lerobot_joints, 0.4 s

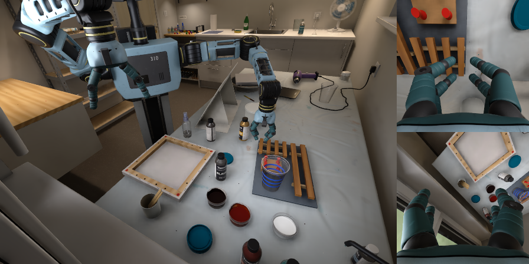R joints 137 18 -120 66 134 -98 -50, 510 -121 409, 0 0 -100, 0 100 0, 112, tips 19 -66 131, 19 66 131, -19 66 131, -19 -66 131. L joints 105 70 -122 94 94 -72 73, 467 401 85, 0 0 -100, -64 -77 0, 24, tips 18 20 131, 19 -20 131, -19 -20 131, -19 20 131. Torso joints 646. Base. Camera 1018 -87 602, -78 27 -57, 36 93 -6
{"right_j1.pos": 136.5, "right_j2.pos": 17.9, "right_j3.pos": -120.0, "right_j4.pos": 66.4, "right_j5.pos": 134.4, "right_j6.pos": -97.9, "right_j7.pos": -50.4, "right_grip.pos": 100, "right_thumb_x.pos": 18.6, "right_thumb_y.pos": -65.9, "right_thumb_z.pos": 131.2, "right_index_x.pos": 18.6, "right_index_y.pos": 65.7, "right_index_z.pos": 131.2, "right_middle_x.pos": -18.6, "right_middle_y.pos": 65.7, "right_middle_z.pos": 131.2, "right_ring_x.pos": -18.6, "right_ring_y.pos": -65.7, "right_ring_z.pos": 131.2, "left_j1.pos": 105.3, "left_j2.pos": 69.7, "left_j3.pos": -122.4, "left_j4.pos": 94.4, "left_j5.pos": 94.0, "left_j6.pos": -71.8, "left_j7.pos": 72.5, "left_grip.pos": 21, "left_thumb_x.pos": 18.4, "left_thumb_y.pos": 20.0, "left_thumb_z.pos": 131.1, "left_index_x.pos": 18.6, "left_index_y.pos": -20.2, "left_index_z.pos": 131.0, "left_middle_x.pos": -18.6, "left_middle_y.pos": -20.0, "left_middle_z.pos": 131.1, "left_ring_x.pos": -18.6, "left_ring_y.pos": 20.1, "left_ring_z.pos": 131.1, "t1.pos": 646.1, "forward.pos": 0.0, "left.pos": 0.0, "turn_left.pos": 0.0}

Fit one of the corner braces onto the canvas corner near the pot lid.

{"right_j1.pos": 136.6, "right_j2.pos": 18.0, "right_j3.pos": -120.0, "right_j4.pos": 66.5, "right_j5.pos": 134.4, "right_j6.pos": -97.8, "right_j7.pos": -50.3, "right_grip.pos": 100, "right_thumb_x.pos": 18.6, "right_thumb_y.pos": -65.8, "right_thumb_z.pos": 131.2, "right_index_x.pos": 18.6, "right_index_y.pos": 65.7, "right_index_z.pos": 131.2, "right_middle_x.pos": -18.6, "right_middle_y.pos": 65.7, "right_middle_z.pos": 131.2, "right_ring_x.pos": -18.6, "right_ring_y.pos": -65.7, "right_ring_z.pos": 131.2, "left_j1.pos": 99.4, "left_j2.pos": 67.8, "left_j3.pos": -123.2, "left_j4.pos": 92.1, "left_j5.pos": 92.9, "left_j6.pos": -65.5, "left_j7.pos": 72.5, "left_grip.pos": 21, "left_thumb_x.pos": 18.4, "left_thumb_y.pos": 19.6, "left_thumb_z.pos": 131.6, "left_index_x.pos": 18.6, "left_index_y.pos": -20.5, "left_index_z.pos": 131.1, "left_middle_x.pos": -18.6, "left_middle_y.pos": -20.2, "left_middle_z.pos": 131.4, "left_ring_x.pos": -18.6, "left_ring_y.pos": 20.4, "left_ring_z.pos": 131.1, "t1.pos": 646.1, "forward.pos": 0.0, "left.pos": 0.0, "turn_left.pos": 0.0}
